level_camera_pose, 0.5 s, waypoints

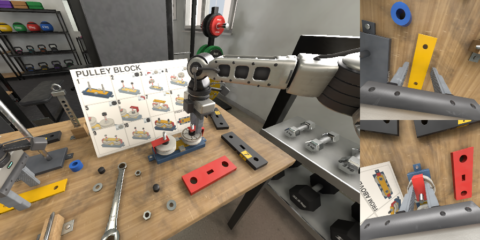R 57 296 368, 0 100 0, 43 0 -90, 25. L -400 358 168, 0 100 0, 42 0 -91, 54. Base. Head 0 36. Camera 378, 0 58 81, 100 0 0
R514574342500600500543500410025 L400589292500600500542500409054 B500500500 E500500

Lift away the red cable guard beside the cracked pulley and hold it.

R526560339500600500543500410001 L407569295500600500543500410033
